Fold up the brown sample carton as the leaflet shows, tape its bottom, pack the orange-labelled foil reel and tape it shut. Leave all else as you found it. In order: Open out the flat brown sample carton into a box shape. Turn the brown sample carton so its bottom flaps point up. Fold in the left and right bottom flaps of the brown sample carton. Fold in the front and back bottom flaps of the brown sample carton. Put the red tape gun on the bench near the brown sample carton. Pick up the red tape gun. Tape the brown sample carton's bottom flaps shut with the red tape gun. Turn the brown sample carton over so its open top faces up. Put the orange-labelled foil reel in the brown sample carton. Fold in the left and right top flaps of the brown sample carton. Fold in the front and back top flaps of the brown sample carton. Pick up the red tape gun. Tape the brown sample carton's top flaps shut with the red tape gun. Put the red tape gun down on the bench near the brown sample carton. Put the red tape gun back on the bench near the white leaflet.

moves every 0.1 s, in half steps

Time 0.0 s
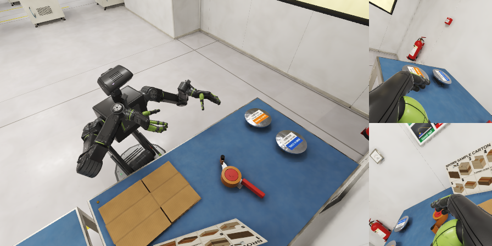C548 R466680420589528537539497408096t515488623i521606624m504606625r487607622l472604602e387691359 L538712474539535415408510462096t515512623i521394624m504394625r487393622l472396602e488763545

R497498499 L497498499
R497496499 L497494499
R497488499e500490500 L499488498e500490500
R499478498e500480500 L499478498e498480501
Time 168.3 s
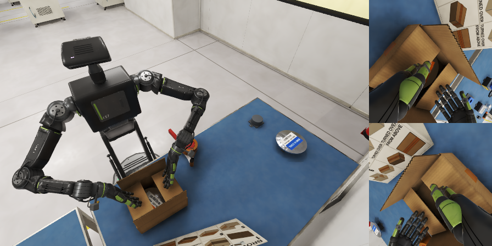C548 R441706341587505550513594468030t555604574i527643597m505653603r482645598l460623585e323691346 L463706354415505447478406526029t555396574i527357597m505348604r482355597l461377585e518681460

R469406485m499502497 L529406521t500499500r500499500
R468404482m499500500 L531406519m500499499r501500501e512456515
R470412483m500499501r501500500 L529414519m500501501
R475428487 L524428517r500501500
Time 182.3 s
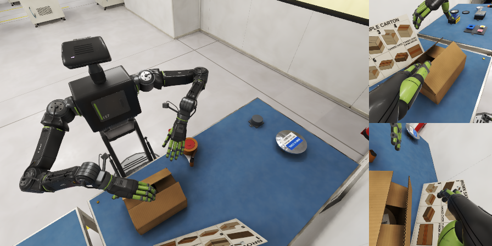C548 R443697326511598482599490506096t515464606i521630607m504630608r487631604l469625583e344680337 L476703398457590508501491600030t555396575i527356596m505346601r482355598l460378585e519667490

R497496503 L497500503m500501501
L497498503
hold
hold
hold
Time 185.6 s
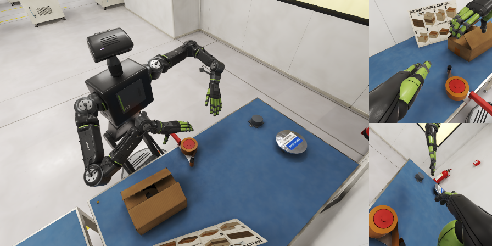C548 R485698407528596501585475546096t515471612i521622614m504623614r487625609l471621589e401689346 L529697465456590494471492595030t555396575i527356596m505347602r482355598l460378585e507657555

R478522593508490493500t500498499i500502498m500501499 L539488544
R480538587508492493500m500501500 L529490532
R479554579506492495500i500502499 L514494515
R479564572506492495500
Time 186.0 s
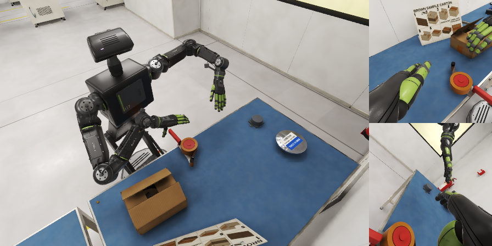C548 R481707426532595507581469550096t515470612i521624612m504624613r487625609l471621589e404699353 L534696471456590494471491595030t555396575i527356596m505347602r482355598l460378585e505656556

R482570567506494495500
R482574564506494495500
R482576564505494496500
R482576564504494495500
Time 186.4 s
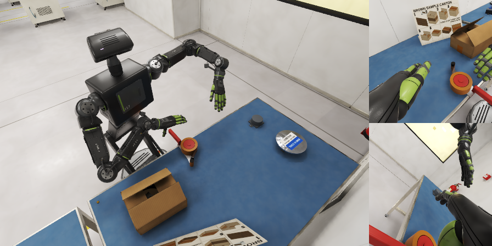C548 R479722438534593513578465552096t515470612i521624612m504624613r487625609l471621589e400713363 L534696470456590495471491595030t555396575i527356596m505347602r482355598l460378585e505656556

R483576562505494494500
R483574562506494495500
R485562554505494496500
R486550542502496497500
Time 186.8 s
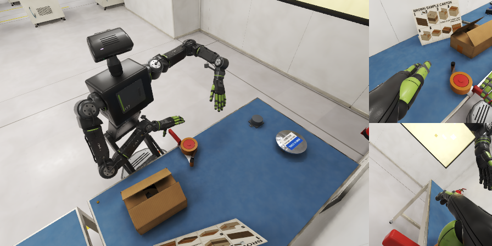C548 R476739453537591518574460554096t515470612i521624612m504624613r487625609l471621589e393723373 L534696470456590495471491595030t555396575i527356596m505347602r482355598l460378585e505656556

R492526524
R497506508
hold
hold
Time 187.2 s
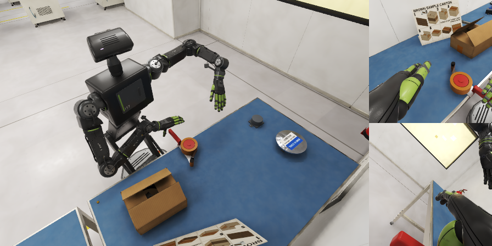C548 R475741455537591518574459554096t515470612i521624612m504624613r487625609l471621589e392725376 L534696470456590495471491595030t555396575i527356596m505347602r482355598l460378585e505656556

hold
hold
R500500497 L498498499
hold
hold
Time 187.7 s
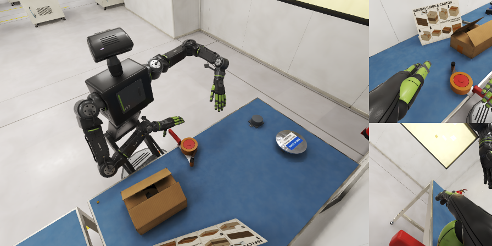C548 R475741455537591518574459554096t515470612i521624612m504624613r487625609l471621589e392725376 L534696470456590495471491595030t555396575i527356596m505347602r482355598l460378585e506656556

hold
R497520498t500506504i500489508m500488508r500488509l501490509
R497544498t500511507
R499560502501498498500i500488508m500488508r500488508l501490509e485504504
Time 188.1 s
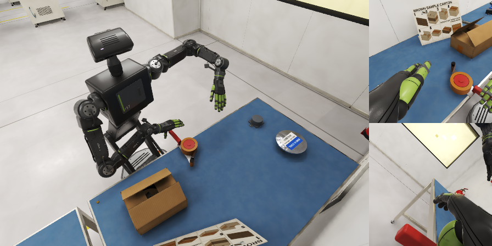C548 R475748455537591518573459554096t515477617i521615619m504614621r487615617l472612597e390726376 L534696470456590495471491595030t555396575i527356596m505347602r482355598l460378585e506656556

R502564504t500507504i500488507m500488506r500487506l500490508
R508560503t500504502i500489506m500489504r500487504l500490507
R511552506500500500500t500503502i500488504m500489502r500489502l500489507
R514548508t500506504i500489502m500488501r500487500l501492504
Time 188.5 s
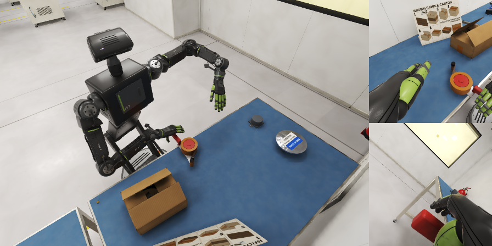C548 R478761456537591519573459555096t515483620i521600626m504601625r488601621l472600605e388727378 L534696470456590495471491595030t555396575i527356596m505347602r482355598l460378585e506656556

R514546508t500507503i500487500m500488500r500488500l501492504
R512540507t500512503i500489499m500488500r500487500l501493503
R510532507t500513502i500490500m500490500r500494500l500493503
R505516504t500514501i500495500m500495500r500495500
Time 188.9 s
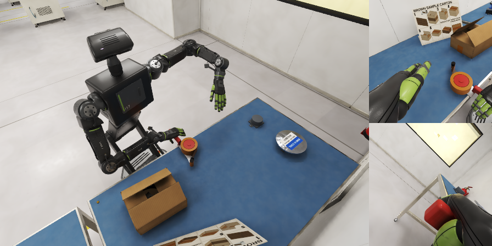C548 R481769458537591519573459555075t515497625i521587625m504587625r488588621l473591609e390729382 L534696470456590495471491595030t555396575i527356596m505347602r482355598l460378585e506656556

R498504499t500511500i500497500m500496500r500497500l500496501
Rt500508500i500500499m500499500l500497500
Rt500506501i500495500m500496500
Rt500504500i500499500m500499500l500499500
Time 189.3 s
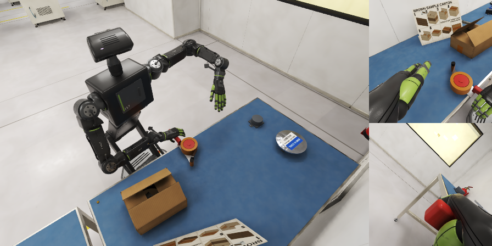C548 R481769458537591519573459555064t515506625i521585625m504584625r488585621l473587609e390729383 L534696470456590495471491595030t555396575i527356596m505347602r482355598l460378585e506656556

Rt513493499i500491500m500491500r500490500l498494501
Ri502494501m499494502r497494502l498488502
Rt512492499i502487498m500488497r498487498l498488502
Rt511496499i502487498m501488497r499487498l499488501
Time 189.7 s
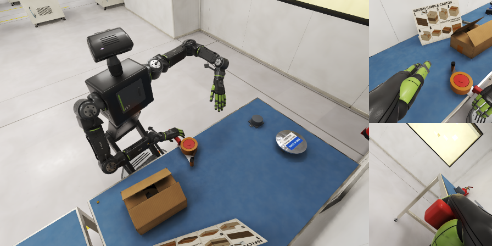C548 R481769458537591519573459555061t527500624i523575625m503576626r486577622l471577611e390729383 L534696470456590495471491595030t555396575i527356596m505347602r482355598l460378585e506656556

Rt511498499i501487497m501488496r501488497l500488500
Rt510499499i500488497m501488496r501488496l501488499
Rt510500498i499488496m500489495r501489496l503489499
Rt510500498i498488495m500489494r501489495l504490498
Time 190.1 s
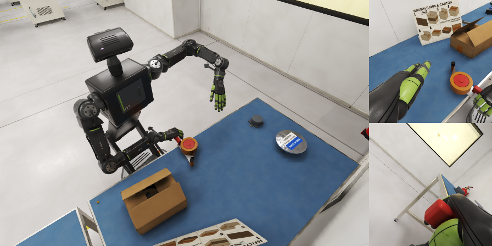C548 R481769458537591519573459555045t542498622i523557620m505558619r487558617l472561610e390729383 L534696470456590495471491595030t555396575i527356596m505347602r482355598l460378585e506656556

Rt510501498i498489495m500489494r502489495l504490497
Rt509500497i498489494m500490493r502490494l504490497
Rt509501497i499490494m500490493r502490494l504490496
Rt508501497i499490493m501491492r501491493l503491496
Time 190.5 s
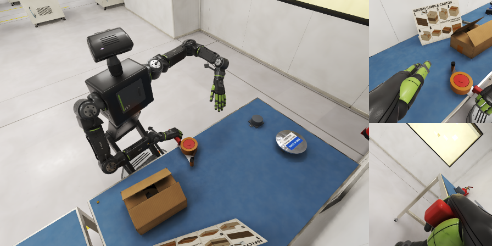C548 R481769458537591519573459555031t553499619i521543613m505545611r489546609l477548606e390729383 L534696470456590495471491595030t555396575i527356596m505347602r482355598l460378585e506656556

Rt506500498i499491493m500491492r501491493l503491495
Rt503516499i499492493m499492492r501492492l501497497
Rt504525500i499493493m500493492r501492492l504492494
Rt501525500i499495494m500493491r501493492l504492494
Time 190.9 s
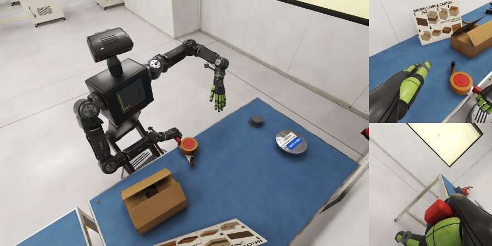C548 R481769458537591519573459555003t559516618i519533604m505536600r490535600l479540600e390729383 L534696470456590495471491595030t555396575i527356596m505347602r482355598l460378585e506656556

Rt497531495i499496495m501494491r501493491l504492494
Rt496531492i500498496m501494491r501494491l504493493
Rt494530490i500499496m500495491r501494491l504494493
Rt492527486i500499496m500496491r501495491l503496494
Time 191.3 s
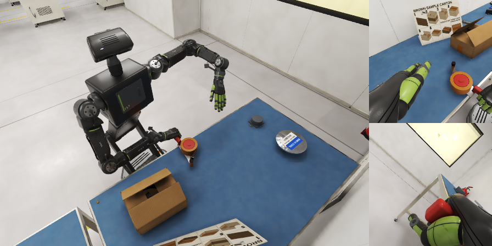C548 R481769458537591518573459555000t556547611i519530598m505528589r492527589l482530592e390729383 L534696470456590495471491595030t555396575i527356596m505347602r482355598l460378585e506656556

Rt491525484i500499496m500498493r500495491l503497495
R498500499t491524483i500499496m500500495r500497492l503499496
Rt492521484i500500496m500501496r500498493l503499496
Ri500500497m500501497r500500495l503500497
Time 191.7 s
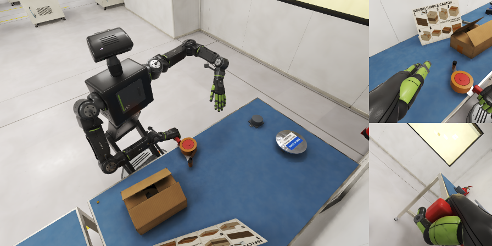C548 R481769457537591518573459555000t549560599i519529593m505528581r492524580l482527586e390729383 L534696470456590495471491595030t555396575i527356596m505347602r482355598l460378585e506656556

Ri500500496m500501496r500500496l503500497
Rm500502497r500501496l503500497
R503490500501500498500i500500496m500502496r500501496l502500497
R509464502504502495500t497514491i500500496r500501496l502500497
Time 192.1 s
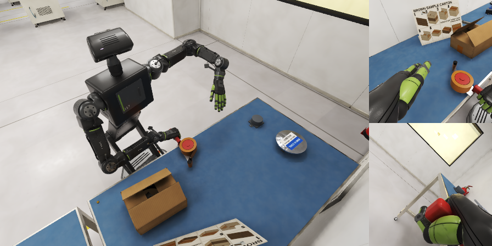C548 R481768457537591518574459554000t547563597i519529589m505530577r492526575l482527583e390729383 L534696470456590495471491595030t555396575i527356596m505347602r482355598l460378585e506656556

R516432505506506492500m500502496r499501496
R521406506506508492500i500501496l502501498
R524390505504508491500t498510493r499500495l501501497
R524388505506510489500i500501497e530498510
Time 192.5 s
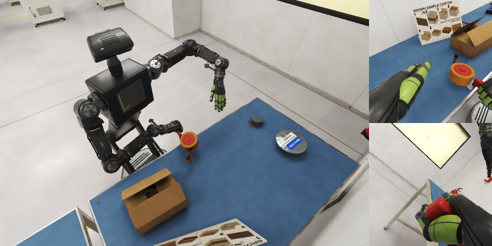C548 R487748459543588521574452547000t548565595i519530584m505531576r492526576l482528582e393729384 L534696470456590495471491595030t555396575i527356596m505347602r482355598l460378585e506656556

R524392505506510489500i500501496
R523392502503510490500
R523390502503510490500
R520392503503510490500
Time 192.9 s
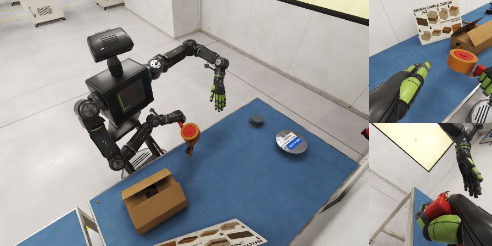C548 R493725460550583523574445538000t548566595i519531581m506531576r492526576l482528581e400729387 L534696470456590495471491595030t555396575i527356596m505347602r482355598l460378585e506656556

R522394501503510490500
R524392495506514489500
R524398485509518484500
R526406469512524477500e522500527
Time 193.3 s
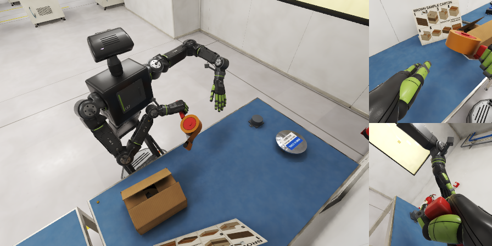C548 R499702457560576523572435524000t548566595i519531581m506531576r492526576l482528581e410727394 L535696470456590495471491595030t555396575i527356596m505347602r482355598l460378585e506656556

R523412452518530473500t500509493i500501496e516496509
R520418437519534472500t501509492l501500499e501502508
R514426428520536470500l501500498e492506511
R507432423519534472500t500509493i500501497e493504502
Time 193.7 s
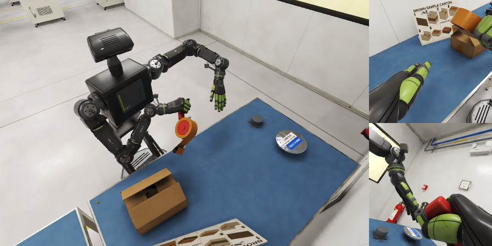C548 R504685443580558517560420494000t551567593i519532577m506531577r492525576l481528580e410728396 L534696470456590495471491595030t555396575i527356596m505347602r482355598l460378585e506656556

R501432421518532473500i500501497e492506507
R495436419516532475500e491508518
R489438417516530475500e497502500
R484440418515528476500e500498493
